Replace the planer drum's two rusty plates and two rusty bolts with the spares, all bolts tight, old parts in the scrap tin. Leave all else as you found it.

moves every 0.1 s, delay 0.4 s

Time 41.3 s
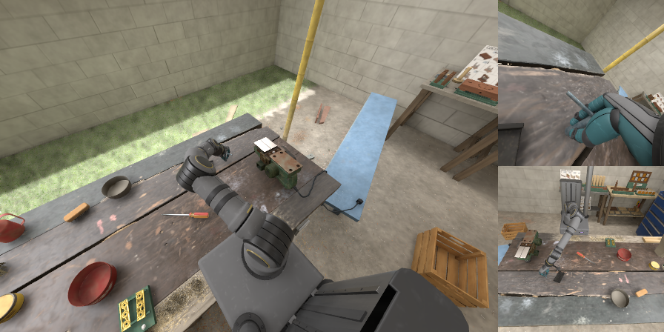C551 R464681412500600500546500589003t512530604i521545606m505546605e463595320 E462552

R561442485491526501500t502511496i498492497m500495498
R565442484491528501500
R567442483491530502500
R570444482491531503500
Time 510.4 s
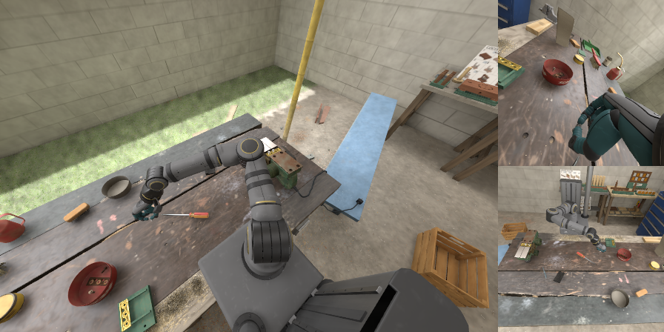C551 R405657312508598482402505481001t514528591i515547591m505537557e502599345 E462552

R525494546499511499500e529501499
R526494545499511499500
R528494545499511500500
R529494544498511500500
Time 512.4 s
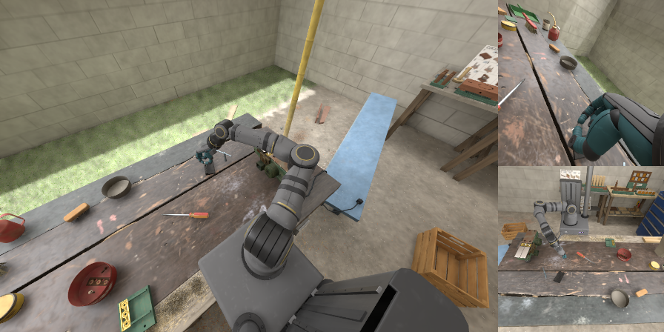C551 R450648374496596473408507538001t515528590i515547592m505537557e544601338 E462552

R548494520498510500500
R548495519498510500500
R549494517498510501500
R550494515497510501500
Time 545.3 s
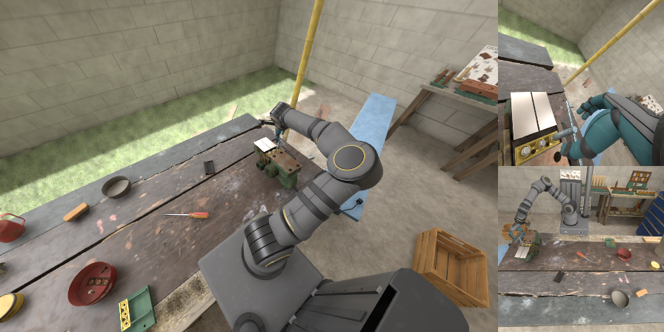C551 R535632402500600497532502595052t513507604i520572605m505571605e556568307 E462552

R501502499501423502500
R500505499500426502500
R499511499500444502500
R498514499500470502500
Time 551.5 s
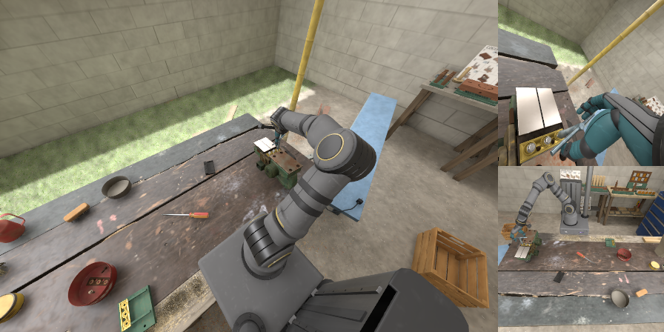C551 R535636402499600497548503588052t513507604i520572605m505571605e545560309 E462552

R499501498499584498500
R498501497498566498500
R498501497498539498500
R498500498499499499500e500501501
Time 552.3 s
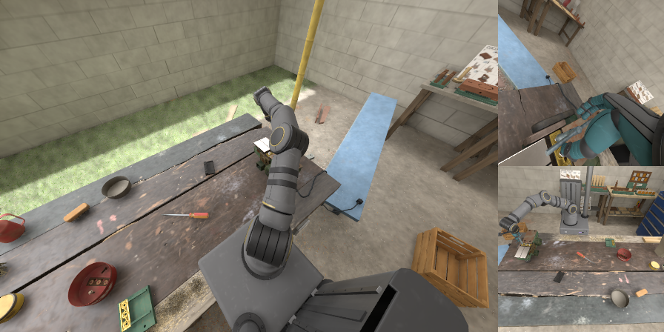C551 R537635403500600500584501446052t513507604i520572605m505571605e526580338 E462552

R496490497500415499500e525456437
R496491497500415499500e526467438
R496493496500414499500e530480443
R496496497499414500500e544499452
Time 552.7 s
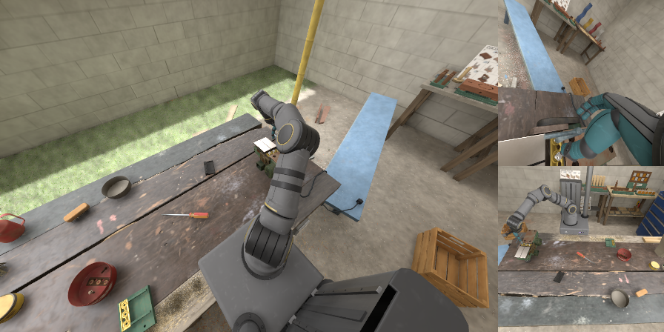C551 R537635403500600500600501490052t513507604i520572605m505571605e531570329 E462552

R497497497500415500500e562525462
R500496499501416501500
R502495500503418501500
R504494500503418502500
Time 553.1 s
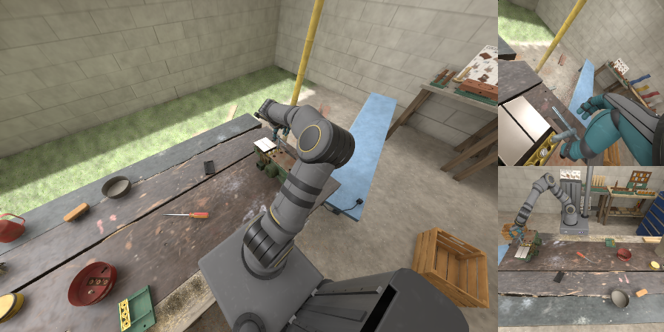C551 R536632403500600499570501571052t513507604i520572605m505571605e540559312 E462552

R504496499502417503500
R504500499501415503500e515578543
R503504499500415503500e491562558
R501510498499431503500
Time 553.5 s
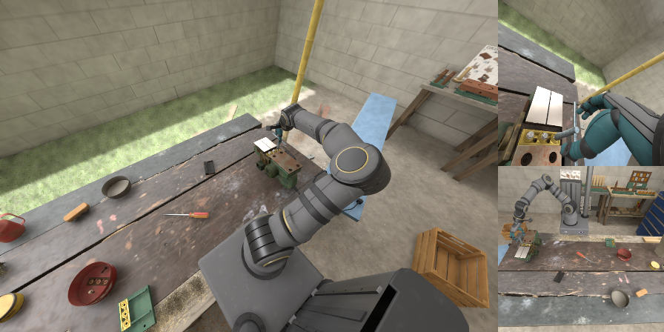C551 R534632402502600497490503599052t513507604i520572605m505571605e559569303 E462552

R499516498499456503500
R498515498499495502500
R498510500499533501500
R498505501500561500500e521474452
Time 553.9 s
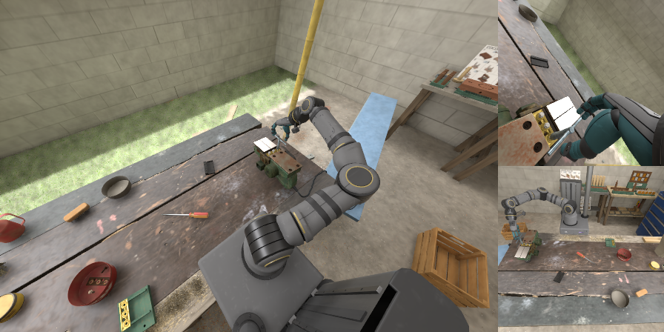C551 R536630402503600500418502557052t513507604i520572605m505571605e567592312 E462552

R498502501500576501500e512453448
R497501501501581501500
R496501501502582502500e467415471
R496502501502582502500e441410490
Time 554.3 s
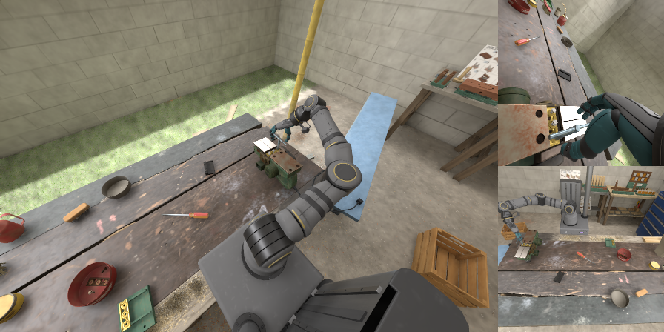C551 R536635401501600500406501535052t513507604i520572605m505571605e565597317 E462552

R498501501502581501500e425420506
R500499502502582501500
R502496504503584500500e434467531
R504494505504586498500e449492540
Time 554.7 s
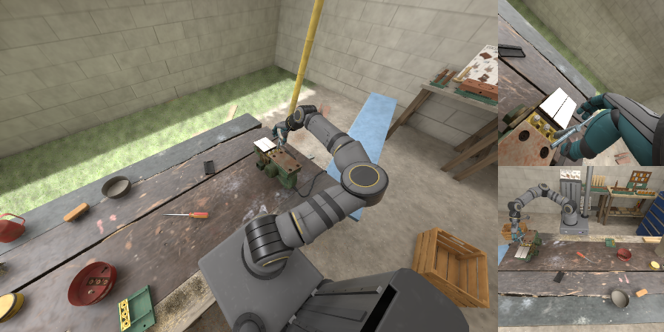C551 R535635402502600498460503592052t513507604i520572605m505571605e566580305 E462552

R504494505503587497500e462511549
R503495503502587497500e469526555
R502497502501586497500e471538558
R501498500500586497500
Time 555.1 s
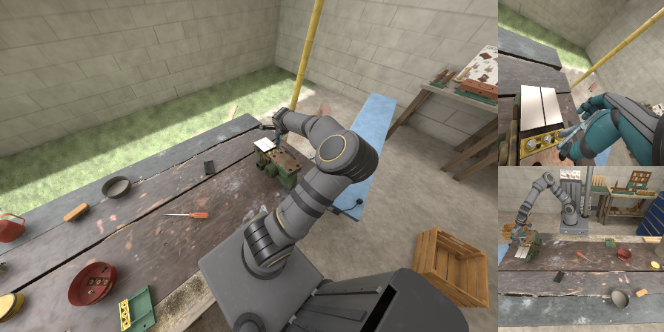C551 R535637402499600496542504591052t513507604i520572605m505571605e545560308 E462552

R500500499499586498500
R499500497499573498500
R498500497499549498500
hold
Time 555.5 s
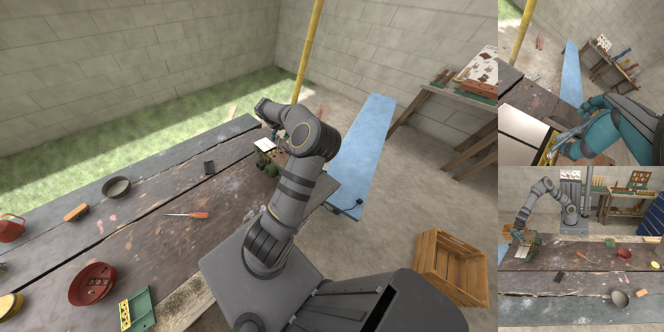C551 R537635403498600500597502525052t513507604i520572605m505571605e535565323 E462552

R498500498
hold
hold
hold
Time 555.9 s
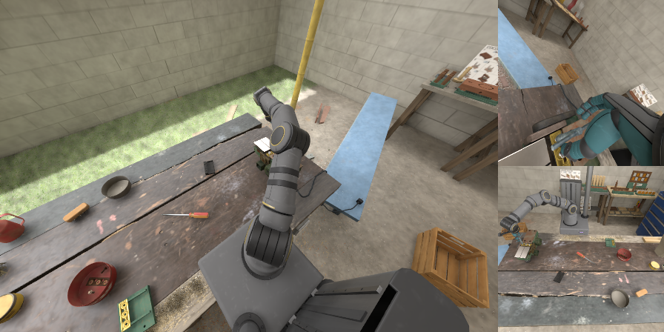C551 R537635403499600501586501449052t513507604i520572605m505571605e527579337 E462552

R499499501500476500500e512481487
R499498502500451500500
R498495501500429500500
R497492499500420500500e526444445
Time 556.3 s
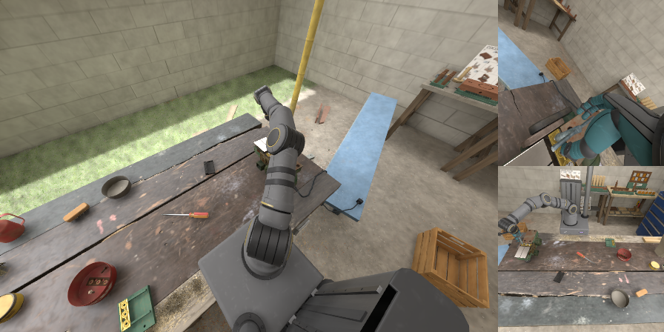C551 R537635403500600500581500441052t513507604i520572605m505571605e525581339 E462552

R496490498500416500500e525449440
R495490497499415500500e524458438
R495492497500415499500e525468440
R496494496500415499500e531483445
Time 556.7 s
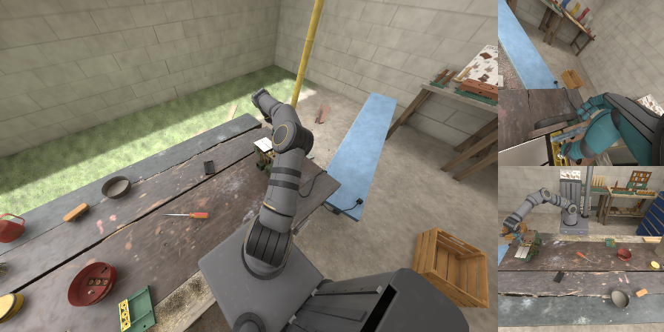C551 R537635403500600500597500474052t513507604i520572605m505571605e529573332 E462552

R497496496500415500500e547503454
R498497497500415500500e566530464
R500496499502415501500
R502495500503415502500
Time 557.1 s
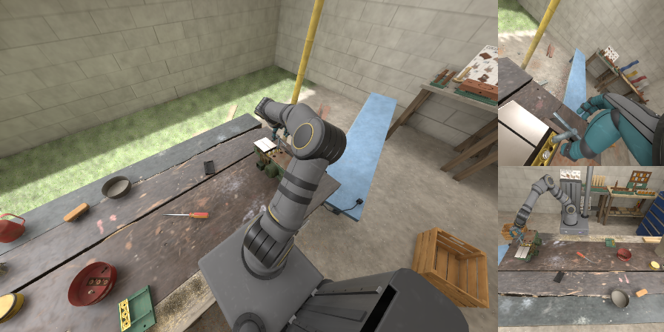C551 R536633403499600499582501557052t513507604i520572605m505571605e537560315 E462552

R505494500503415502500
R505496500502415503500
R504501499500415503500e508574548
R502506499499418503500e486557559
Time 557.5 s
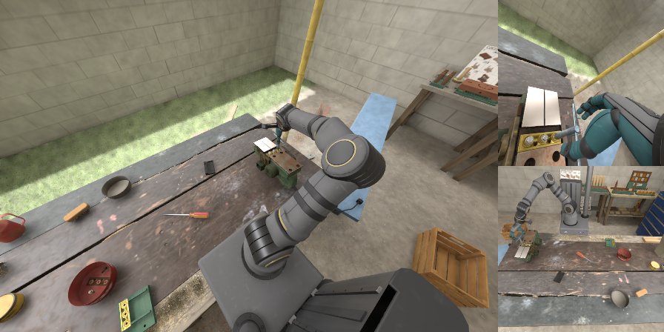C551 R534633401501600496507503600052t513507604i520572605m505571605e553564304 E462552

R500512498499438503500
R499516498499466503500
R498514498499507502500
R498509500499543501500
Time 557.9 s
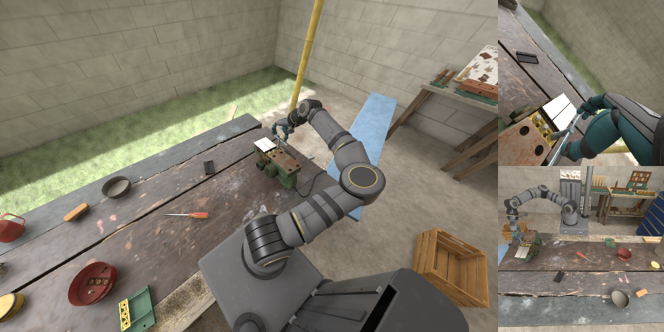C551 R536631402503600500428502569052t513507604i520572605m505571605e568589309 E462552

R498504501500567500500e519466449
R497501501500579501500e506445449
R496501501501582501500
R496501501502582502500
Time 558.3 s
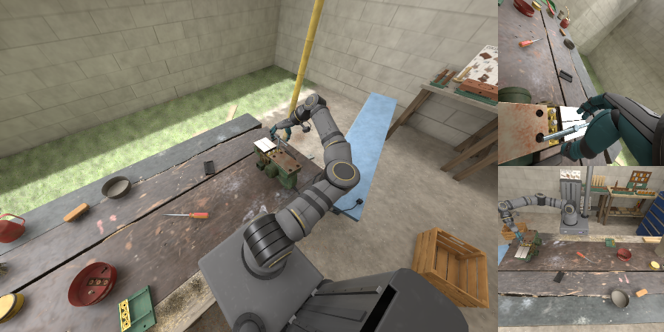C551 R536634401501600500404501528052t513507604i520572605m505571605e564598319 E462552

R497502501502581501500e432410495
R499501501502581501500
R501499502503583500500e426451523
R503496504504585499500
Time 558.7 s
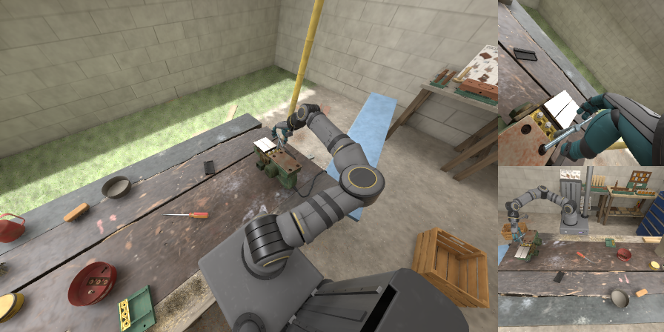C551 R535635402502600498447503585052t513507604i520572605m505571605e567584306 E462552

R504494505504586498500
R504494505503586497500e466517551
R503495503502587497500e472531556
R502497501501587498500e474543559
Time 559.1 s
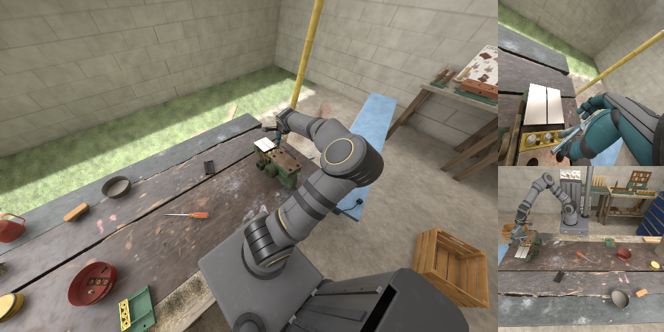C551 R535637402500600496528504596052t513507604i520572605m505571605e548561307 E462552

R501499499500587498500
R500500498499585498500
R498501497499566498500
R497501497499540498500
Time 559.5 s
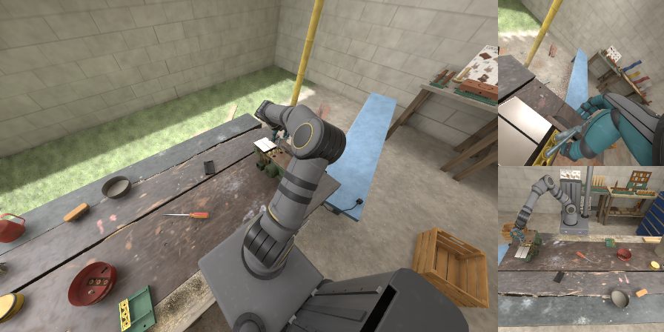C551 R536636403498600499592502540052t513507604i520572605m505571605e536562320 E462552

R497500498499500499500e500501501
R498498500499464499500e513472479
R498495501500437500500
R497493500500423500500e524445448
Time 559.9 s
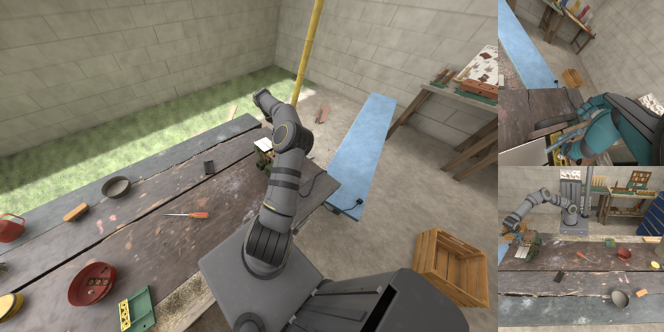C551 R537635403499600501590501456052t513507604i520572605m505571605e527577336 E462552

R496491498500417500500e523447440
R496490497500415499500e522455437
R495491497500415499500e522465438
R496493496500415499500e528478444
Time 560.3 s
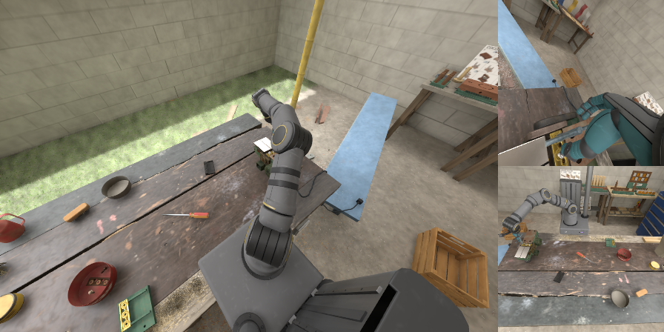C551 R537635403500600500595500470052t513507604i520572605m505571605e529574333 E462552

R496496496500415500500e542497453
R498497497500415500500e563523463
R500497498501415501500
R502495500502415501500
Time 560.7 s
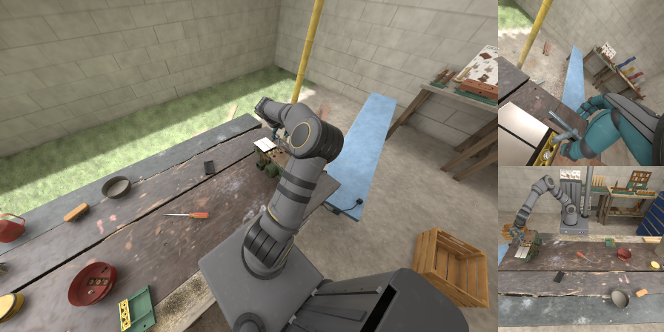C551 R536633403499600500584501554052t513507604i520572605m505571605e536560316 E462552

R504494500503415502500
R505496500502415503500
R504500499501415504500e516580543
R503504499500416504500e491562558
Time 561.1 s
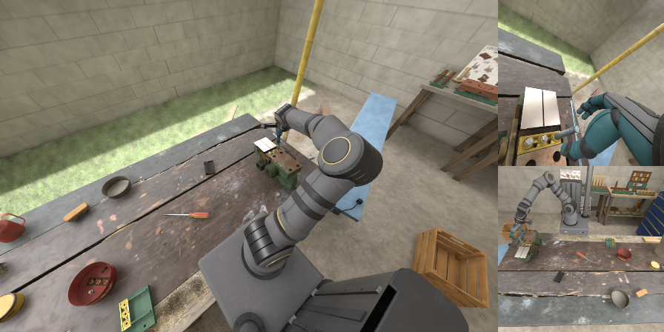C551 R534633402501600496511504599052t513507604i520572605m505571605e551562304 E462552

R500511498499433504500e482544550
R499516498499457503500
R498515498
R499510498
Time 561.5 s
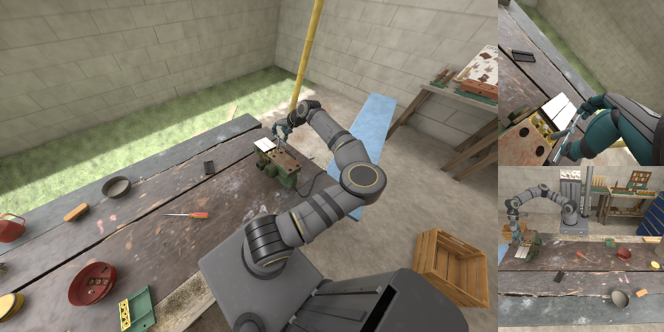C551 R536631402503600499431503573052t513507604i520572605m505571605e567587308 E462552

hold
hold
hold
hold
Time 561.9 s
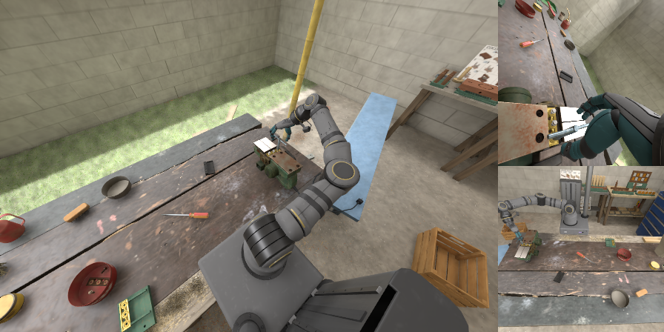C551 R536634401500600501403500524052t513507604i520572605m505571605e563598320 E462552

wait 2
R499500501500525500500
R498500502500550499500
R498499501500571500500e521463446
R497499501501580500500
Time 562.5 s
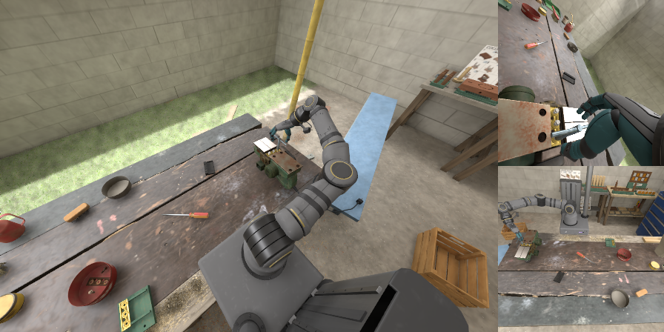C551 R536636401500600500402500522052t513507604i520572605m505571605e563599321 E462552

R496500501502582501500
R496501501502582501500e454410478
R497502501502581501500e430411495
R498501501502581501500
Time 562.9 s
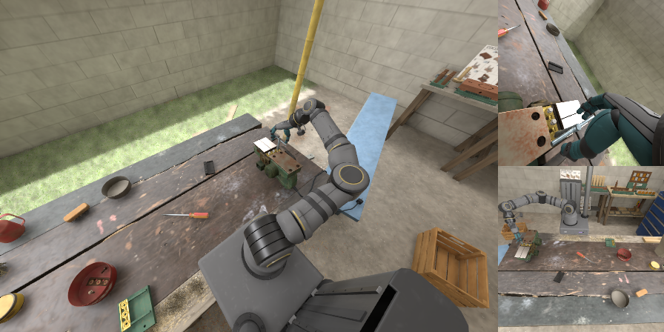C551 R536636402502600499417502556052t513507604i520572605m505571605e567594313 E462552

R500498503503582500500e424451522
R502494504504584499500
R504493505504585498500e455499541
R503494504503586497500e467517550
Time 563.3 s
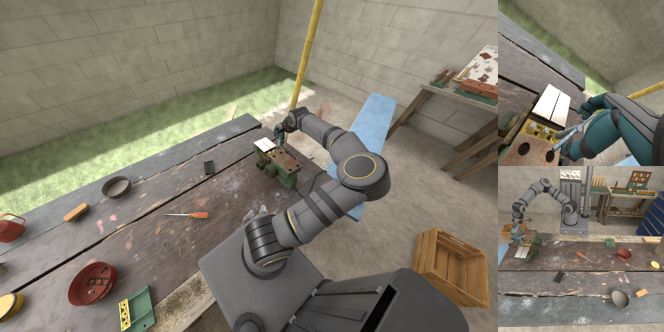C551 R535636402501600497487503599052t513507604i520572605m505571605e559570304 E462552

R502496503502586497500e473531556
R501498501500586497500e474542559
R501499499499586497500
R500500498499584498500
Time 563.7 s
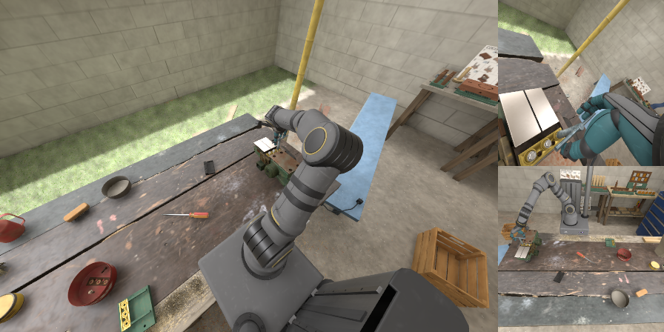C551 R536636402498600497566503575052t513507604i520572605m505571605e539558312 E462552

R498501497499566498500
R497501497499539498500
R497500498499499499500e500501501
R498498500499463499500e513472478
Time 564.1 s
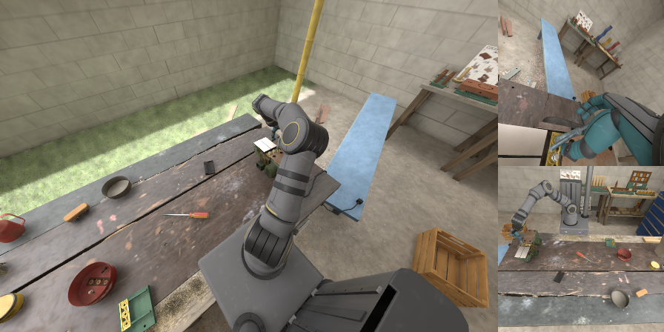C551 R537635404498600501600502495052t513507604i520572605m505571605e531569328 E462552

R498496500500437500500
R497493500500423500500
R496491498500417500500e522447440
R495490498500415499500e522455438
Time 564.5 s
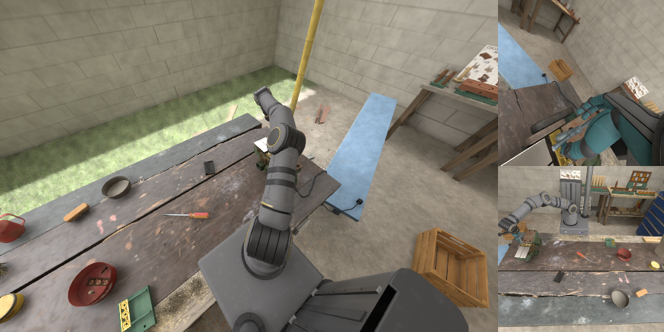C551 R537636403500600500584500446052t513507604i520572605m505571605e526580338 E462552

R496491497500415499500e523465439
R496493496500415499500e527478444
R496496496499415500500e541497453
R497497497500415500500e563522463
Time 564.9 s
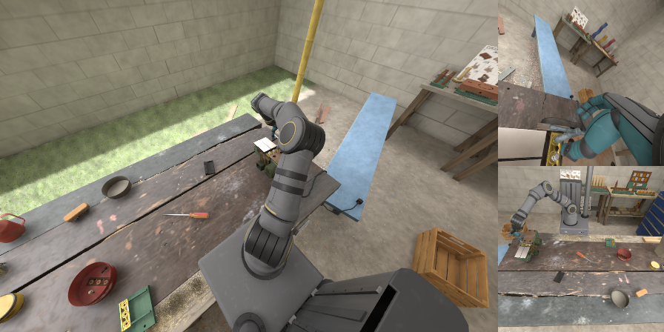C551 R537634403499600500599501512052t513507604i520572605m505571605e532565325 E462552

R500496499501415501500
R502495500503415502500
R505494500503415502500
R505495499502415503500
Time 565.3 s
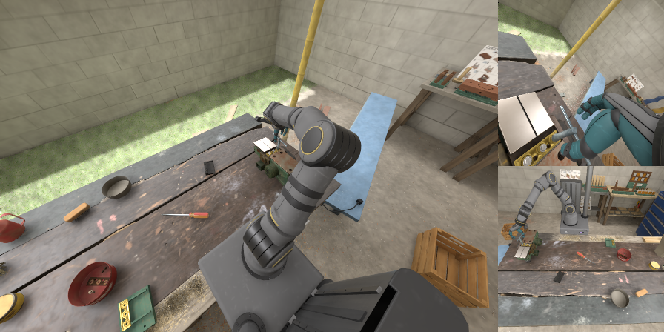C551 R535633402500600498553502585052t513507604i520572605m505571605e540557308 E462552

R505499499501415503500e516579544
R503504499500415503500e491563558
R501511498500433504500
R499516498499459503500
